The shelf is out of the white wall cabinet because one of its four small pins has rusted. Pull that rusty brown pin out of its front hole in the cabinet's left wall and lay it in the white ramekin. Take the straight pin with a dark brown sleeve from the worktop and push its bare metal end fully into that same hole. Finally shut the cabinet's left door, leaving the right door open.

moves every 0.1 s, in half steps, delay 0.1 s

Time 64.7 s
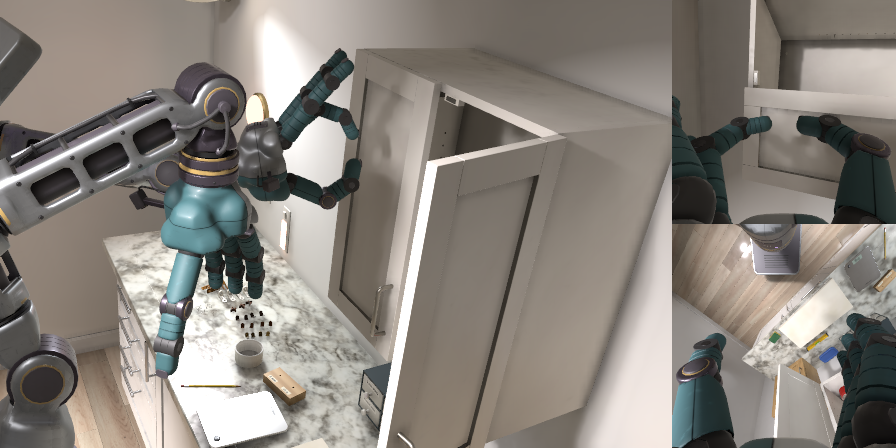C527 R467653464500600500529500596202t500381732i537616735m500616735r463616735e382619416 L524604541597479514521598503038t500534707i537336706m500469711r463336707e328624529

hold
hold
hold
hold
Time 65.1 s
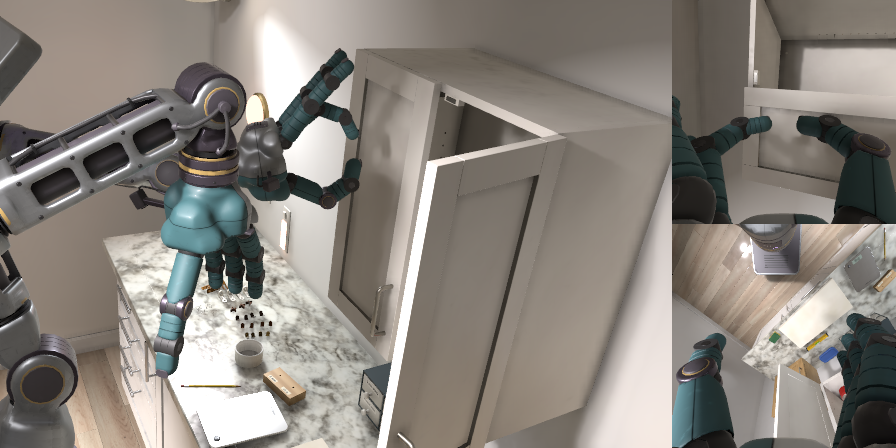C527 R467653464500600500529500596202t500381732i537616735m500616735r463616735e382619416 L524604541597479514521598503038t500534707i537336706m500469711r463336707e328624529

hold
hold
hold
hold
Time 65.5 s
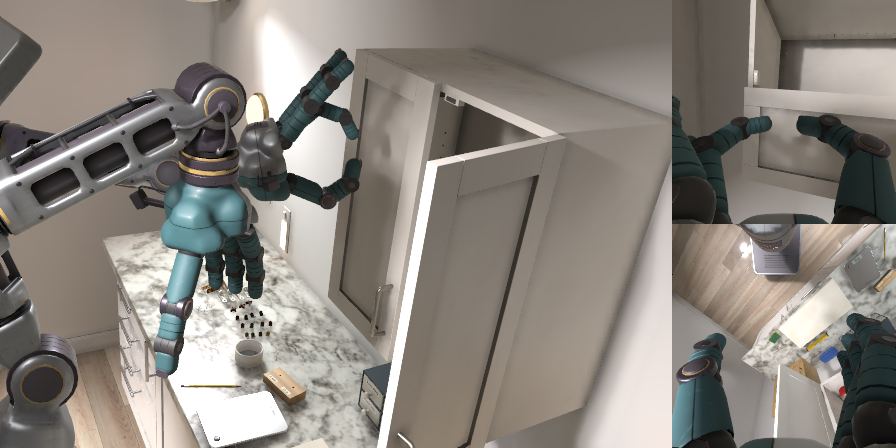C527 R467653464500600500529500596202t500381732i537616735m500616735r463616735e382619416 L524604541597479514521598503038t500534707i537336706m500469711r463336707e328624529

done
